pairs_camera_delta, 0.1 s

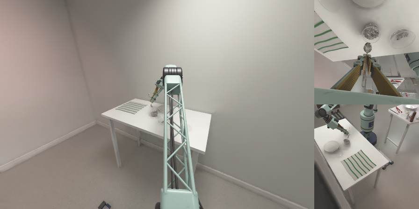R -52 -42 1081, -51 86 -5, 59 31 -74, 6. Base. Camera 1474, 0 -92 -39

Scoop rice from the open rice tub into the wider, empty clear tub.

position x=-1 y=+0 z=+2 rotation rx=+0.1 ry=+0.1 rz=+0.8 grip=-6 | base forward=+0 left=+0 turn_left=+0.0
